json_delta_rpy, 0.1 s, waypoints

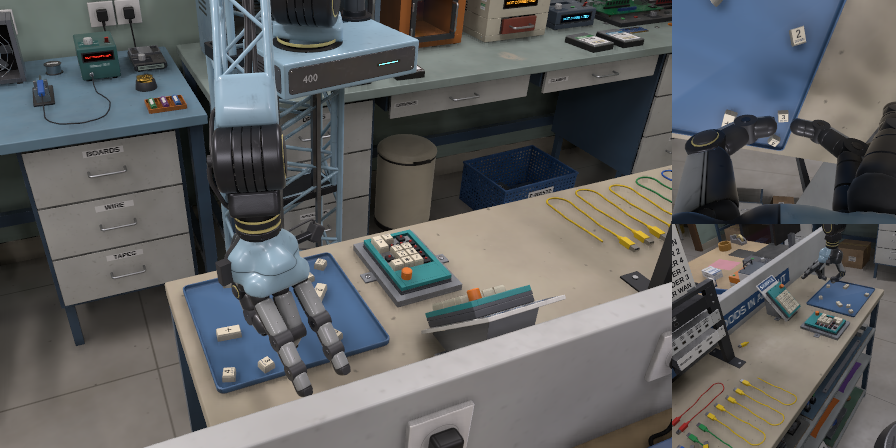R 696 -415 54, 8 1 -100, 99 11 8, 16, tips 0 -21 158, 30 124 157, 0 18 160, -30 124 157. Camera 1317 -691 686, -71 44 -55, 52 86 1

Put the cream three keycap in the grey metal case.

{"arm": {"position": {"x": 3.8, "y": -12.5, "z": -11.5}, "rotation": {"roll": -0.1, "pitch": -0.4, "yaw": 4.8}, "thumb": {"thumb_x": 0.0, "thumb_y": -0.3, "thumb_z": 0.0}, "index": {"index_x": 0.0, "index_y": -0.3, "index_z": 0.3}, "middle": {"middle_x": 0.0, "middle_y": -0.5, "middle_z": 0.1}, "ring": {"ring_x": 0.0, "ring_y": -0.2, "ring_z": 0.2}}}
